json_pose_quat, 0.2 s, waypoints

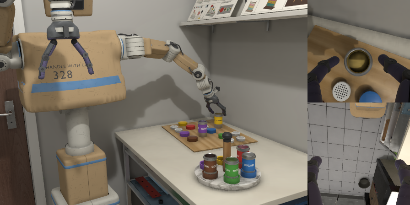R 394 -113 468, 0 0 -100, 0 100 0, 126, tips 0 -74 146, 0 74 147. L -81 857 99, -13 55 -83, 98 22 0, 69, tips 0 43 146, 0 -43 147. Base. Camera 1365 -340 568, -86 46 -21, 48 88 -4
{"right": {"position": [0.394, -0.113, 0.468], "rotation": [0.001, 0.000, -1.000, 0.001], "gripper": 0.126, "thumb": [0.000, -0.074, 0.146], "index": [0.000, 0.074, 0.147]}, "left": {"position": [-0.081, 0.857, 0.099], "rotation": [0.231, -0.597, -0.746, -0.183], "gripper": 0.069, "thumb": [0.000, 0.043, 0.146], "index": [0.000, -0.043, 0.147]}, "base": [0.000, 0.000, 0.000]}

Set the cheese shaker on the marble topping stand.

{"right": {"rotation": [0.000, 0.000, -1.000, 0.001]}, "left": {"position": [-0.080, 0.857, 0.082], "gripper": 0.061, "thumb": [0.000, 0.039, 0.146], "index": [0.000, -0.038, 0.147]}}
